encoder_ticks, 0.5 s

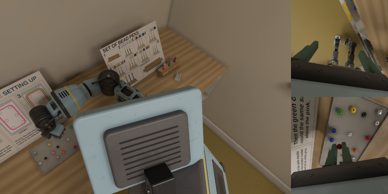R joints 127 40 -94 84 -88 88 -33, 597 -252 841, 1 0 -100, -97 23 -1, 14. L joints 152 38 -78 124 126 -100 92, 339 135 1044, 0 0 -100, 0 -100 0, 110. Torso joints 308. Base. Camera 217 66 1741, -4 -55 -83, -100 -5 8
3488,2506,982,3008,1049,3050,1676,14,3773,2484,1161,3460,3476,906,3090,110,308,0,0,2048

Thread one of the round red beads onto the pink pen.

3526,2742,982,3241,1064,3083,1674,0,3773,2484,1161,3460,3476,906,3090,110,309,0,0,2048
